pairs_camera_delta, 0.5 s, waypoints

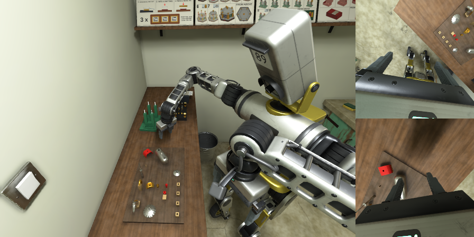R -72 92 1002, -10 69 72, 75 -43 51, 61. L 140 205 434, 3 79 61, -47 -53 71, 110. Base. Camera 809, -3 -79 -61

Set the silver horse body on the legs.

R: position x=-22 y=+72 z=-55 rotation rx=-1.4 ry=+7.7 rz=+5.1 | L: position x=+0 y=+0 z=+0 rotation rx=+0.1 ry=+0.0 rz=+0.0 | base forward=+0 left=+0 turn_left=+0.0
